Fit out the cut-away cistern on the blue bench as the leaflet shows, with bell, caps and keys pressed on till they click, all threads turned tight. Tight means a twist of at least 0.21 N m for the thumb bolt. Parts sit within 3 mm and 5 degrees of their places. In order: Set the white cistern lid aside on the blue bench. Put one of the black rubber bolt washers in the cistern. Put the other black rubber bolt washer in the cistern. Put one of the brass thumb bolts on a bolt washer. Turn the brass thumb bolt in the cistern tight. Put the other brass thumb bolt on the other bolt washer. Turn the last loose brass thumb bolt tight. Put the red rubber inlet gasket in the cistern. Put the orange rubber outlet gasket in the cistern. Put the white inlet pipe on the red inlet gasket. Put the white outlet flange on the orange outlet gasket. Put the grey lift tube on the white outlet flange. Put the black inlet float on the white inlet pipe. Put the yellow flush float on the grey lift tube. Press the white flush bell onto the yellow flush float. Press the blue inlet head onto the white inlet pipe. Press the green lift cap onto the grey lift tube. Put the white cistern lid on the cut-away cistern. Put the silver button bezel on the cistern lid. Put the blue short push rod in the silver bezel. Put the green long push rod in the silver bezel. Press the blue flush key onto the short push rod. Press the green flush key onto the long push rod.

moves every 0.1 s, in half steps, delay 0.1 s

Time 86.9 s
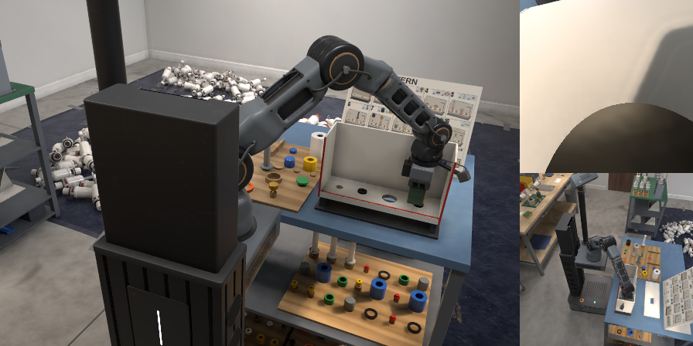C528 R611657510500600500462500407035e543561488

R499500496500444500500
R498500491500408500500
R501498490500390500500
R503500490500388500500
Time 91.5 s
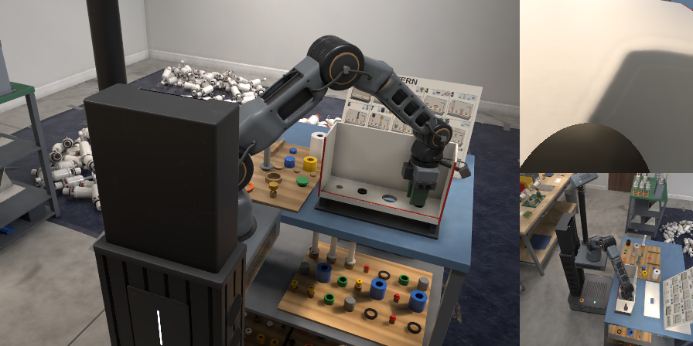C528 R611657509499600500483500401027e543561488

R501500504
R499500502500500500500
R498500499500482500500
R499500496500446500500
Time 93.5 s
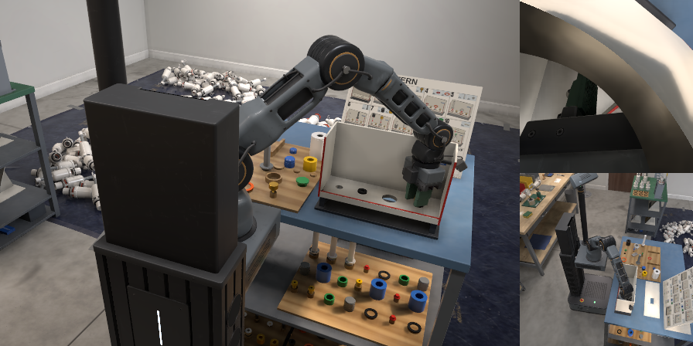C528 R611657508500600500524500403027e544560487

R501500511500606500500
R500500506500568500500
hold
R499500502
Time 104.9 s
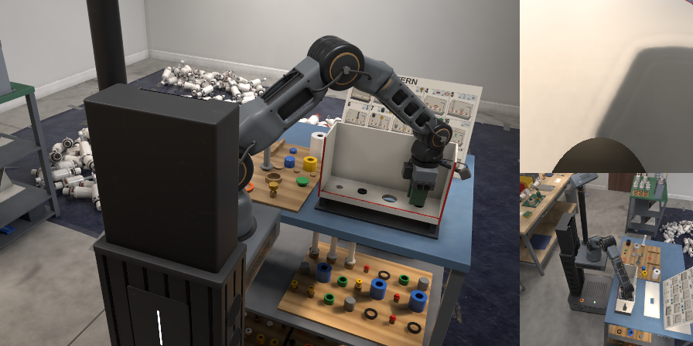C528 R611657509499600500480500402027e544561488

R499502504500530500500
hold
R499500502500502500500
hold
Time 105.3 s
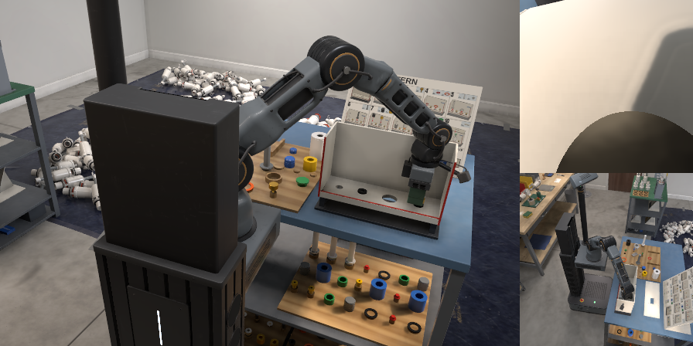C528 R612657510500600500463500407027e544561488

hold
R499500502498500499510
R499500502498500499507
R498500501499494502500
R498500499499482502500
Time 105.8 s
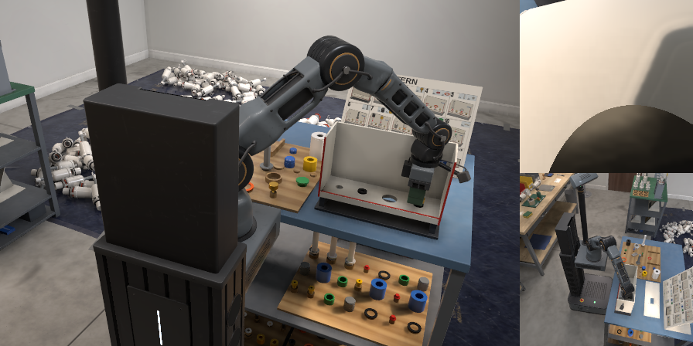C528 R612657510500600500462500407027e544561488

R499500496500446500500
R500500492500408500500
R501500490500390500500
R503500490500386500500
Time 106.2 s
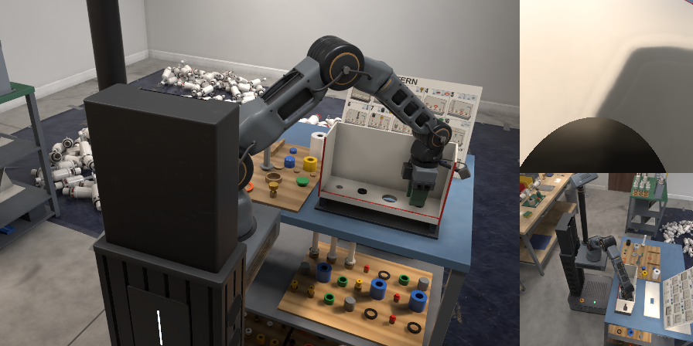C528 R611657509499600500498500400034e544561488

R505500491500386500500
R505500491499390502467
R506500493499398502500
R506500495500418500500
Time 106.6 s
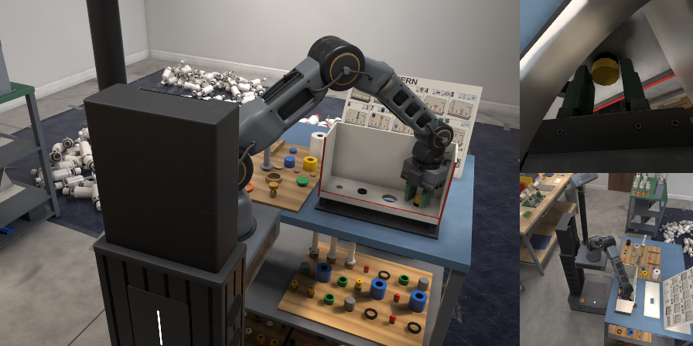C528 R612657507500600499571500430034e544561487

R503500497500454500500
R500500500500490500500
R498500499500510500500
R498500499500518500500
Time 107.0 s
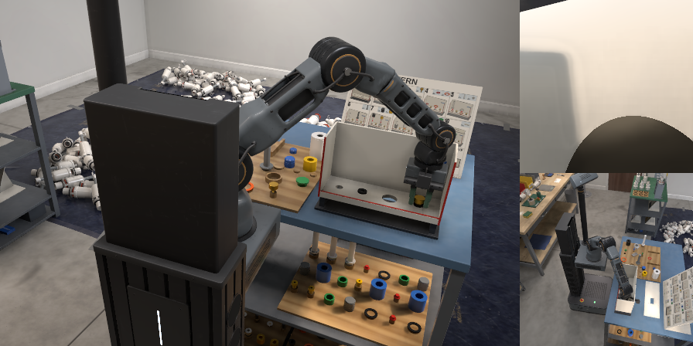C528 R613657507500600499592500461027e544561487

R498500501500532500500
R496500501500544500500
R495500503500550500500
R495500503500550500500
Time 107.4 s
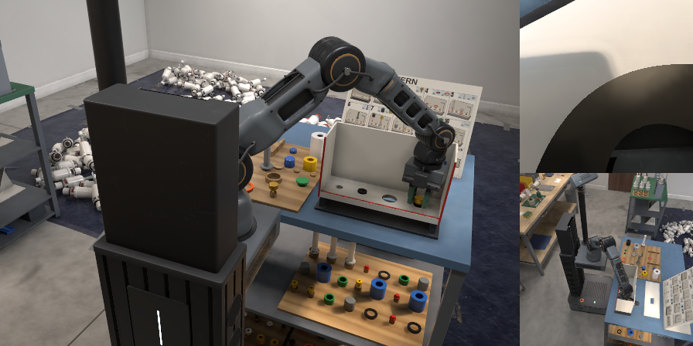C528 R612657507500600499581500442027e544561487

R495500503500550500500
R497500503500552500500
R496500505498552499500
R496500505498550499500
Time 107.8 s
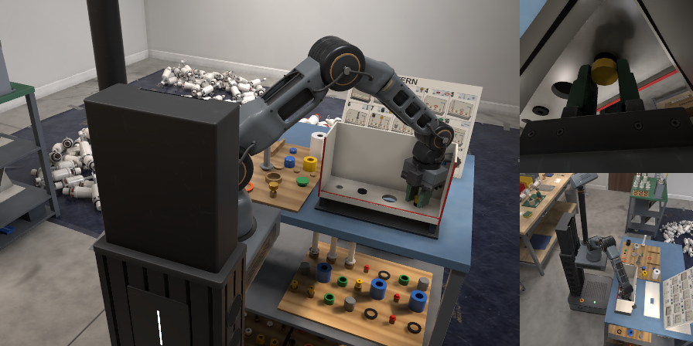C528 R612657508499600500555500416027e544561487

R496500505498550499500
R496500505498550499500
R498500506498552499500
R498500506498552499500
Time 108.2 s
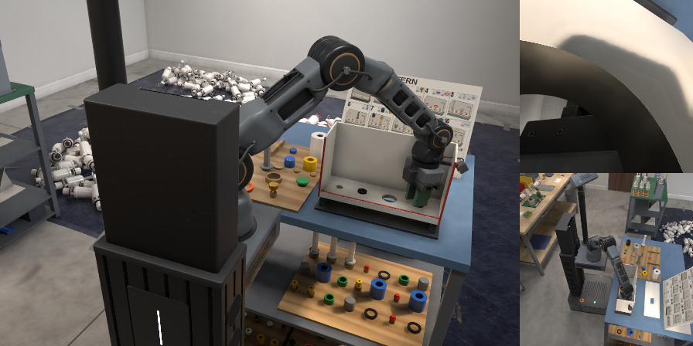C528 R612657508499600500522500402027e544561487

R498500506498550499500
R498500506498550499500
R498500506500550500500
R500500506500548500500
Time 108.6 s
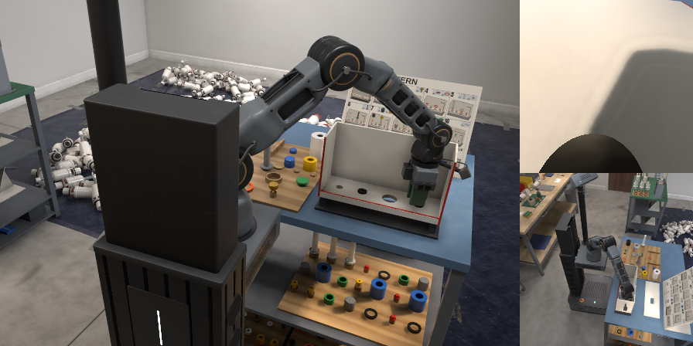C528 R611657509499600500485500401027e544561488

R499500504500530500500
hold
hold
R499500502500500500510
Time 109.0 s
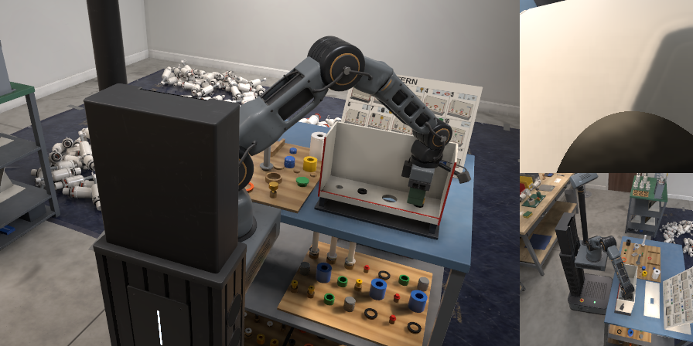C528 R612657510499600500463500407027e544561488

R499500502500500500507
R498500501500494500500
R498500499500482500500
R499500496500446500500
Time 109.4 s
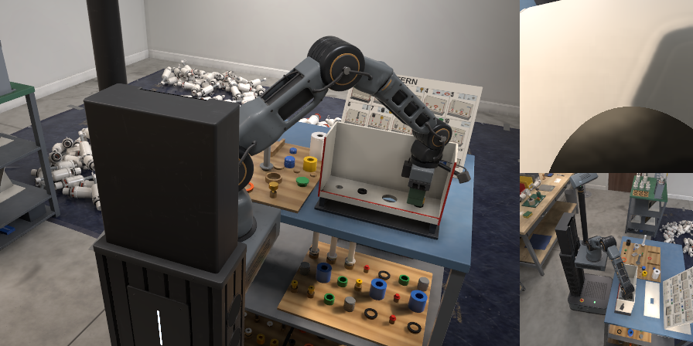C528 R611657510499600500465500406035e544561488

R500498492500408500500
R501498490500388500500
R503500490500386500500
R505500491500388500500
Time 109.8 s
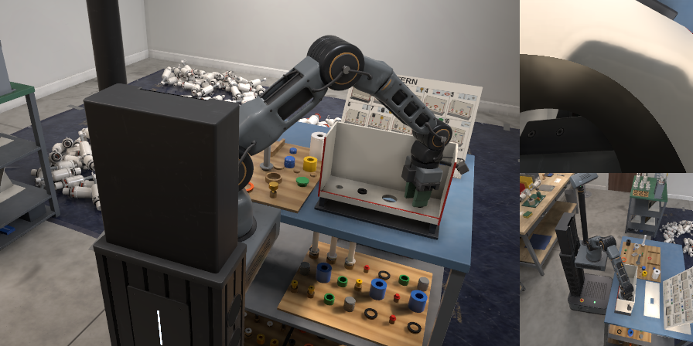C528 R611657508500600500528500404034e544561488

R507500492499388502467
R506500493499400502500
R505500497500418500500
R502500499500454500500
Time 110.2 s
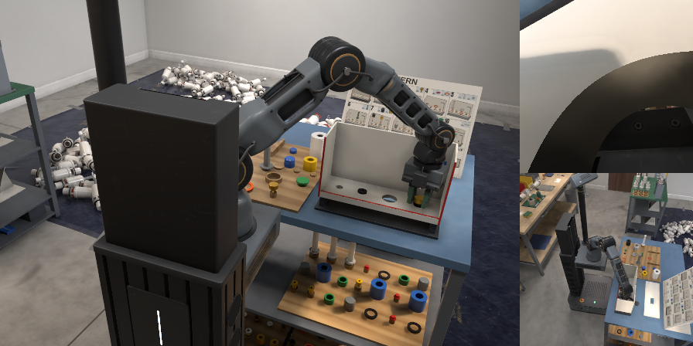C528 R613657507500600499586500449027e544561487

R500500500500488500500
R498500499500510500500
R498500501500518500500
R498500501500532500500
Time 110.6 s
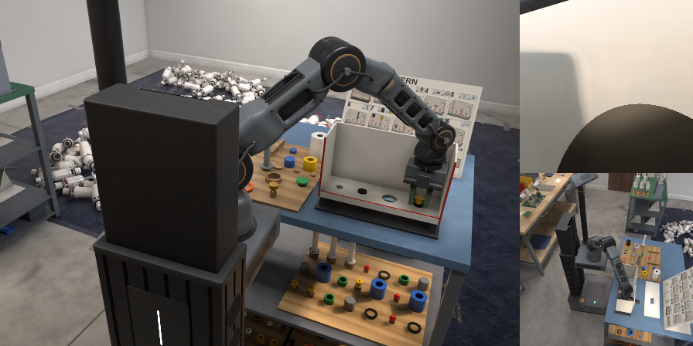C528 R613657507500600499590500457026e544561487

R495500503500544500500
R495500503500550500500
R495500503500550500500
R497500503500550500500
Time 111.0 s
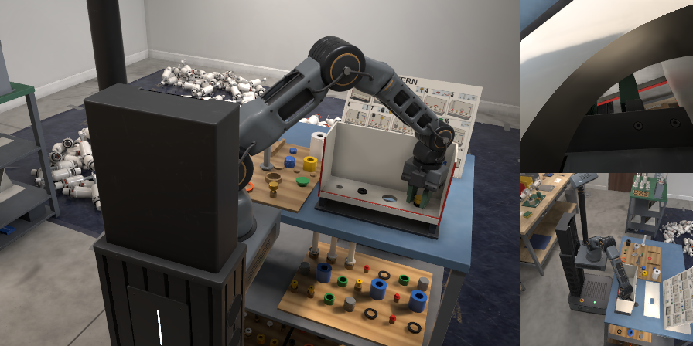C528 R612657507500600499573500431026e544561487

R496500505500552500500
R496500505500552500500
R496500505500550500500
R498500506500550500500
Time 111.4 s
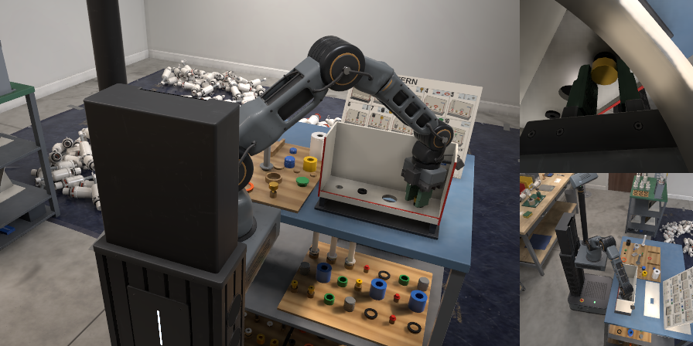C528 R612657508499600499543500410026e544561487

R498500506500550500500
R498500506501550498500
R498500506499552498500
R498500506498552499500
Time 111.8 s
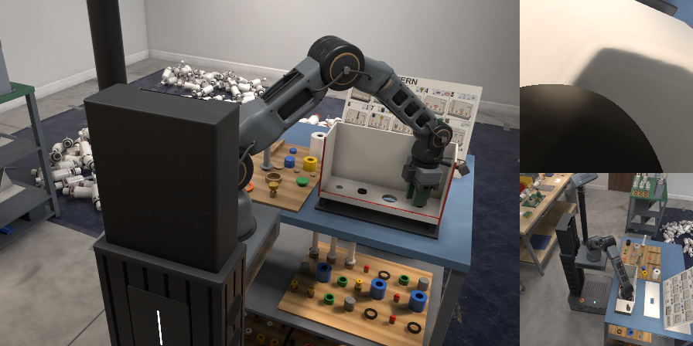C528 R611657509499600500508500400026e544561488

R500500506500552500500
R500500506500552500500
R500500506500550500500
R501500504500534500500
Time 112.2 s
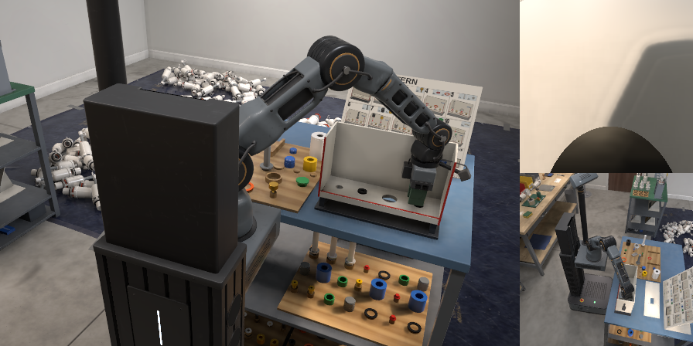C528 R611657510499600500473499404027e544561488

hold
hold
R500500500500502500510
R500498500500500500509
R498480499
